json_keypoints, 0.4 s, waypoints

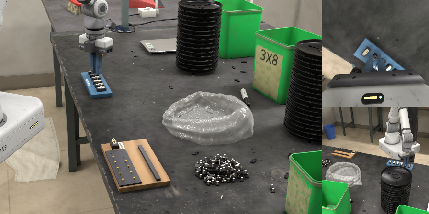R 235 427 802, 0 0 -100, 99 -17 0, 12. Camera 919 -1003 1385, -27 87 -42, 95 31 3
{"arm": {"points": [235.1, 426.7, 921.8, 219.2, 429.3, 801.8, 250.5, 424.0, 801.7]}}

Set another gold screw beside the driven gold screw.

{"arm": {"points": [242.8, 412.7, 943.2, 226.7, 412.3, 823.2, 258.4, 412.6, 823.1]}}
